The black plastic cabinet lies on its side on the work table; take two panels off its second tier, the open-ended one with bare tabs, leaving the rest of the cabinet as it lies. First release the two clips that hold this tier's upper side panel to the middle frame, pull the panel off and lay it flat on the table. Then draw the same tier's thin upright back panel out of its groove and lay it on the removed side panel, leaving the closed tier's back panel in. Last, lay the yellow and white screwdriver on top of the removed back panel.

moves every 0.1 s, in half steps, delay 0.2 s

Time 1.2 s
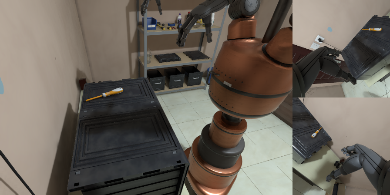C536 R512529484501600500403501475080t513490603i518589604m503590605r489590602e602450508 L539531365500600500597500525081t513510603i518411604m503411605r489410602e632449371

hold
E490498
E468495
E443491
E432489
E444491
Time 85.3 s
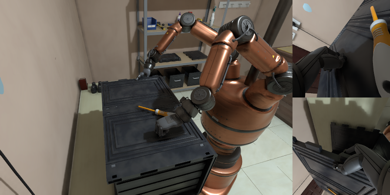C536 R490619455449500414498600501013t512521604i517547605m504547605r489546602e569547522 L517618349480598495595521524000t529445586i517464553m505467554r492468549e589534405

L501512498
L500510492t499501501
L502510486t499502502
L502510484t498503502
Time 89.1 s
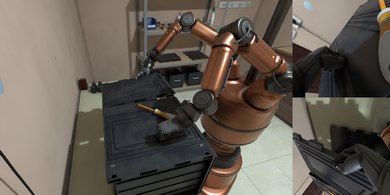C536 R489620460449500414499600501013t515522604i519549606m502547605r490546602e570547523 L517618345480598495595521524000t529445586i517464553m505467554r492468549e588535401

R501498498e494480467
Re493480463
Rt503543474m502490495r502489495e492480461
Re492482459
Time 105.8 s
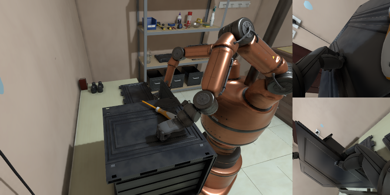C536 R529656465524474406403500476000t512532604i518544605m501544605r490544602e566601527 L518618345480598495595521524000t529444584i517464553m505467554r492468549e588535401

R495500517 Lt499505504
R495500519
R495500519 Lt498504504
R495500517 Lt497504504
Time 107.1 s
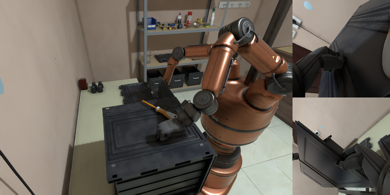C536 R527656471524475406403500476000t512532604i518544605m501544605r490545602e566601528 L518618345480598495595521524000t529445585i517464553m505467554r492468549e588535401

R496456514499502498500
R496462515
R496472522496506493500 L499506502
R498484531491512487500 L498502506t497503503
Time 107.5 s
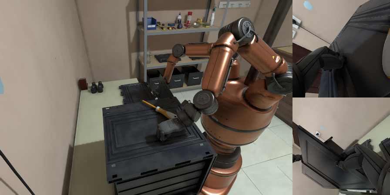C536 R527650473523474406403500476000t512532604i518544605m501544605r490544602e566595530 L518618345480598495595521524000t529445585i517464553m505467554r492468549e588535401

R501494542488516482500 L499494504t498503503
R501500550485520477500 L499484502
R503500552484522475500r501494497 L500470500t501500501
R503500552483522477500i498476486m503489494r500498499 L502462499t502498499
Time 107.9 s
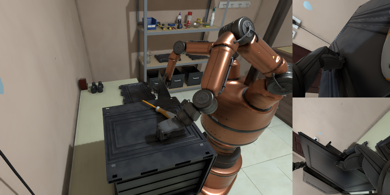C536 R526646479513467406402507484000t512532604i518544605m501544604r490544602e569592534 L517618346480598495595520524000t527446586i517464553m505467554r492468549e588535402

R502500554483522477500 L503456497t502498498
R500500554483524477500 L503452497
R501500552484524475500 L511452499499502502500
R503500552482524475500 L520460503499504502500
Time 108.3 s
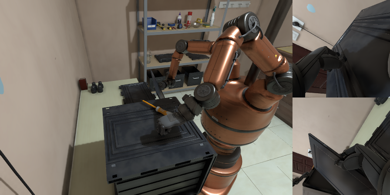C536 R526646491491456411403523498000t514532604i517545605m502542603r490541600e575591541 L518611346480598495595520524000t528446587i517464553m505467554r492468549e592530401

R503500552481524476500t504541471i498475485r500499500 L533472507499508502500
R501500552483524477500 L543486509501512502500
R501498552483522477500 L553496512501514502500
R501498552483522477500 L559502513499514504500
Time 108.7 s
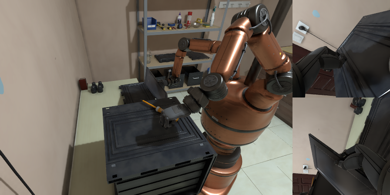C536 R525646503467449420410541511000t514532604i517545605m502542604r490541601e580589546 L522602346479598495595522521000t529446586i517464553m505467554r492468549e598524401

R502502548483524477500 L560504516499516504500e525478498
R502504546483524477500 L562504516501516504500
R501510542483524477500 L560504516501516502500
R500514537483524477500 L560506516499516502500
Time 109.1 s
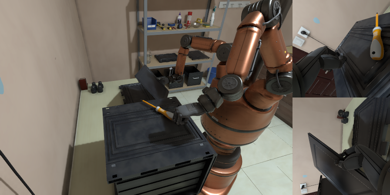C536 R525646515445448434421558520000t514532604i518545605m502543604r490541601e585585550 L533602349476597497596525510000t529446586i517464553m505467554r492468549e604518400

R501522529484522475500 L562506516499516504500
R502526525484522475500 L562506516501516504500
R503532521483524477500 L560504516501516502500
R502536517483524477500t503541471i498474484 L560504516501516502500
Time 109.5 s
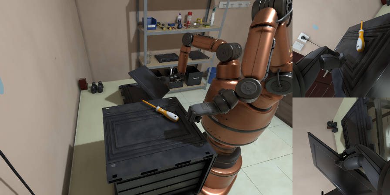C536 R524650523426453451437574525000t514532604i518545605m502543604r490541601e588582552 L546603353473596500596527499000t529446586i517464553m505467554r492468549e610514397

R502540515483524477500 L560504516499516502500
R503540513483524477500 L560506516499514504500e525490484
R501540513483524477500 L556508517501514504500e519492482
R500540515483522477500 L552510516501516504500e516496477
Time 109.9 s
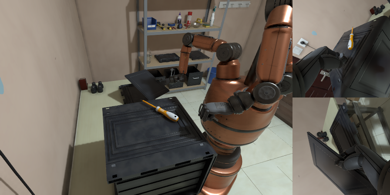C536 R524658528412463471455586524000t513532604i517545605m502543604r490542601e589583553 L559604356471595504595530488000t529446586i517464553m505467554r492468549e617510393

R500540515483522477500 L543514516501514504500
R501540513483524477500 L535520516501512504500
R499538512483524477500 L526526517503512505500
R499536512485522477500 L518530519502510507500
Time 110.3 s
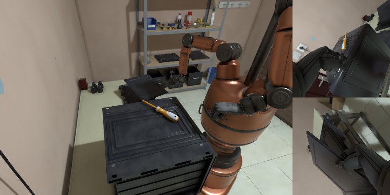C536 R525667532403476491475595519000t513532604i517545605m502543604r490542601e588584552 L570606360467594507592533478000t529446586i517464553m505467554r492468549e620509389

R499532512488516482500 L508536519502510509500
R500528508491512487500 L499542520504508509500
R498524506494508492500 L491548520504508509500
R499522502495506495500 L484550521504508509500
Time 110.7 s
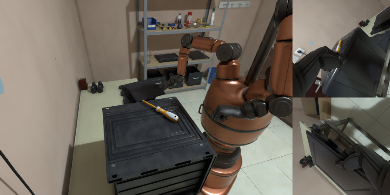C536 R524676535401492508493599511000t513532604i517545605m502543604r490542602e586585550 L574613364463592511588538471000t529446586i517464553m505467554r492468549e616513383

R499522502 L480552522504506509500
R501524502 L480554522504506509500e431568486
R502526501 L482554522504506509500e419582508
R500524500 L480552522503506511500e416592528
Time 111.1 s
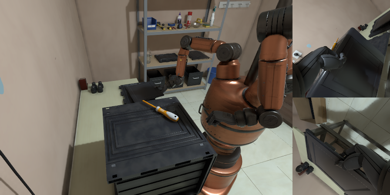C536 R524681536401497513498600508000t513532604i517545605m502543604r489542602e585588549 L570623369458589516583545468000t529446586i517464553m505467554r492468549e603524377

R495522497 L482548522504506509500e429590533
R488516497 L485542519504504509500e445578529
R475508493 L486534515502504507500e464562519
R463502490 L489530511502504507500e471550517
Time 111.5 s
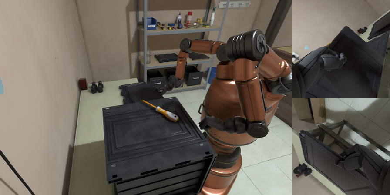C536 R524687536401497512498600508000t513532604i517545605m502544604r489543602e584593549 L566634374452585521578552466000t529446586i517464553m505467554r492468549e586542381

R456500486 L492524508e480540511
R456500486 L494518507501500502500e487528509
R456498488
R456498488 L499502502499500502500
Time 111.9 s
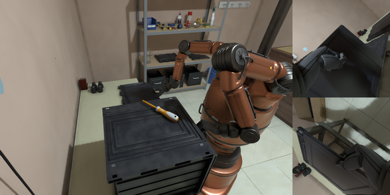C536 R517688534401497512498600508000t512532604i517545605m502544605r489543602e581595546 L563641377449583523575556465000t529446586i517464553m505467554r492468549e580554384

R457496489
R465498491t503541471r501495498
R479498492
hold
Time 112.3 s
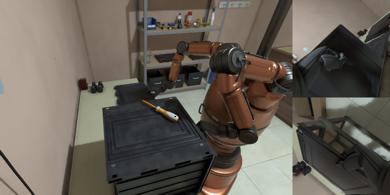C536 R507688532401497512498600508000t512532604i517545605m502544605r489543602e576596541 L563642377448582523574557465000t529446586i517464553m505467554r492468549e579556385

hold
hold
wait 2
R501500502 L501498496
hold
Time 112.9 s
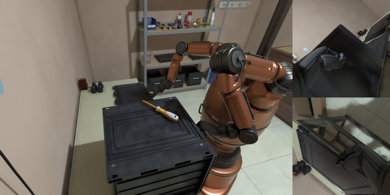C536 R505688531401497512498600508000t512532604i517545605m502544605r489544602e575596540 L563642377448582523574557465000t529446586i517464553m505467554r492468549e579556385

hold
R502498501 L502500501
hold
Rt502533481i499480489m503489494r501496498
Rt500512495i499493497m501497498r500499499
Rt500499500i500501500m500501500r500501500
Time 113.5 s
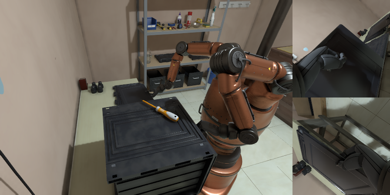C536 R505688531401497512498600508000t512532604i517545605m501544605r489544602e575596540 L563642377448582523574557465000t529446586i517464553m505467554r492468549e579556385

Rt500497500i501503500m500503500r500503500
Rt500496500i501505500m500505500r500505500
Rt500492500i500510500m500510500r500507499
Rt500494500i500510500m501509500r500505500
Rt501497500i500505500m501506500r500506500
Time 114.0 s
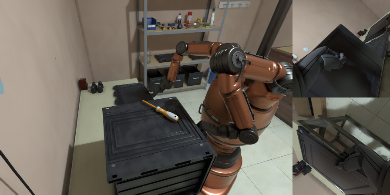C536 R505688531401497512498600508006t512529604i518548605m501547605r489546602e575596540 L563642377448582523574557465000t529446586i517464553m505467554r492468549e579556385

R502500501m502501500r500505500
R514500504i500498500
R529498508r500502500
R539496510
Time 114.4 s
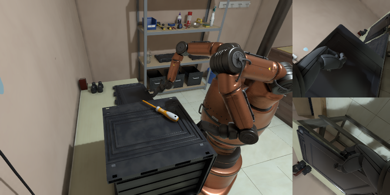C536 R505688531401497512498600508019t512524604i518556605m502555605r489553602e575596540 L563642377448582523574557465000t529446586i517464553m505467554r492468549e579556385

R543496511
R543496511
R541496511
R537496510
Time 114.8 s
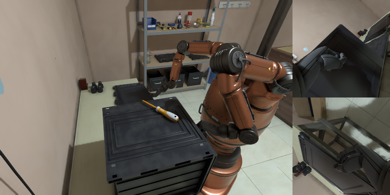C536 R512688533401497512498600508018t513524604i518554605m503554605r489555602e578594543 L563642377448582523574557465000t529446586i517464553m505467554r492468549e579556385

R529496508
R515498504
hold
hold
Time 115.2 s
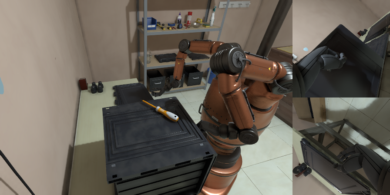C536 R520687535401497513498600508018t513524604i518554605m503554605r489555602e582593547 L563642377448582523574557465000t529446586i517464553m505467554r492468549e579556385

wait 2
Rt500499501i500502501m500501501
Rt500492502i501510503m500506502r500496498
Rt500480502i501522502m501517503r501483487
R502500501t500471499i502527499m501528501r502478471
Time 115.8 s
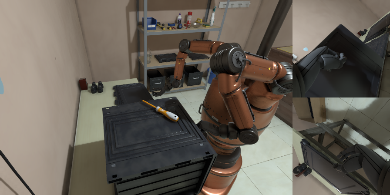C536 R521687535401497513498600508019t513523605i518556606m503555605r489555602e582593547 L563642377448582523574557465000t529446586i517464553m505467554r492468549e579556385

Rt500473497i502525497m502529499r502483462
Rr501495470
Rr500501483
Rr500501492
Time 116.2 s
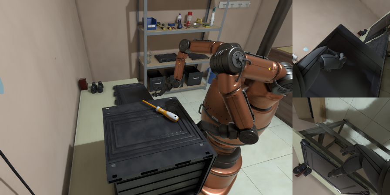C536 R521687535401497512498600508077t513494605i520585605m505584607r491532568e582593547 L563642377448582523574557465000t529446586i517464553m505467554r492468549e579556385

hold
R501494496503496503500
R504484491510490509500
R507472483516482517500e509504506
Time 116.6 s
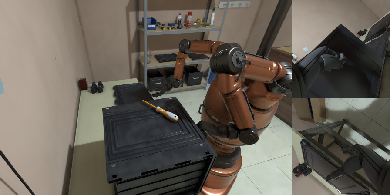C536 R521687535401497512498600508080t512490603i520589604m505589606r491534556e582593547 L563642377448582523574557465000t529446586i517464553m505467554r492468549e579556385

R511462476523476523500e511506507
R512454470528470528500
R512448464531466533500
R512444462532464535500
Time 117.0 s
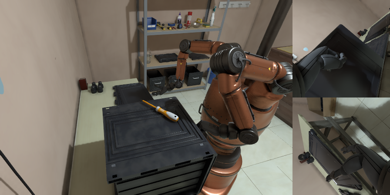C536 R522680530402483496483596521080t512490603i520589604m505590606r491534556e583593548 L563642377448582523574557465000t529446586i517464553m505467554r492468549e579556385

R512442462534462536500
R512440462534462536500
R512440462534462536500
R512440464534464534500
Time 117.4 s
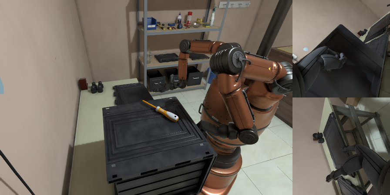C536 R525667521414464464452581534080t512490603i520589604m505590606r491534556e583593548 L563642377448582523574557465000t529446586i517464553m505467554r492468549e579556384

R510440463534464534500
R510440461534462536500
R510440461534462536500
R508438463534462536500
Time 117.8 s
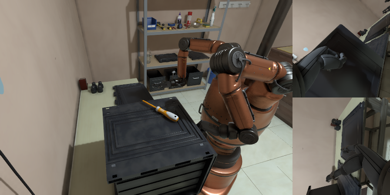C536 R528654512438459433425556535080t512490603i520589604m505590606r491534556e581589547 L563642377448582523574557465000t529446586i517464553m505467554r492468549e579556385

R508436461534462536500
R508436461534462534500
R509436459534462534500
R509434459534462536500
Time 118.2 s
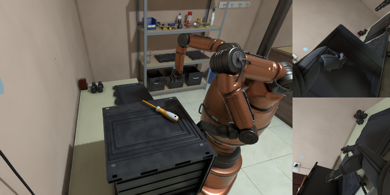C536 R531641503471467410406526521080t512490603i520589604m505590606r491534556e577580544 L563642377448582523574557465000t529446586i517464553m505467554r492468549e579556385

R509434459532464535500
R509434457533464533500
R508436453534464534500
R506438446534466534500
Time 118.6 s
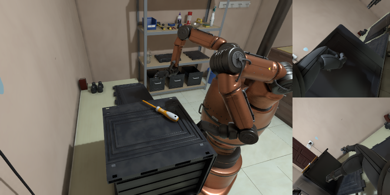C536 R534628494503488401400498497080t512490603i520589604m505590606r491534556e575566539 L563642377448582523574557465000t529446586i517464553m505467554r492468549e579556384

R506440438535468532500
R505442427535470530500
R503446418538474529500
R500450407538478527500
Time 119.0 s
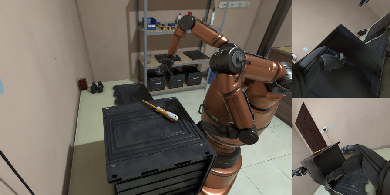C536 R536616481527518405407479470080t512490603i520589604m505590606r491534556e574549531 L563642377448582523574557465000t529446586i517464553m505467554r492468549e579556385

R498452396537480526500
R499456386537482526500
R497460377538486527500
R496462373539488525500
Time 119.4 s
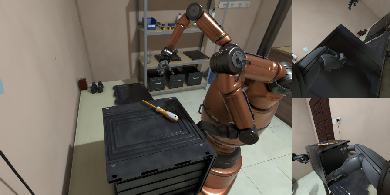C536 R536607461535549420419473448080t512490603i520589604m505590606r491534556e578532519 L563642377448582523574557465000t529446586i517464553m505467554r492468549e579556385

R497464371539490525500
R495466370539490525500
R491470371541490525500
R484476372541494525500t500504501i500494502m500498500
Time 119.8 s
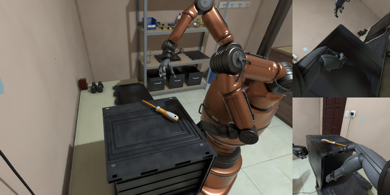C536 R536600434530575441429477433080t512490603i520589604m505590606r491534556e584520506 L563642377448582523574557465000t529446586i517464553m505467554r492468549e579556385

R479484375540496527500t500518504i499487503m500491501r500500498
R473492377542498530500t500507501i500492501m500495500r500500499
R467500375543500532500t500505500m500497499e521502342
R464504379543500532500t500498499i500500499m500492499r500500501e532516331
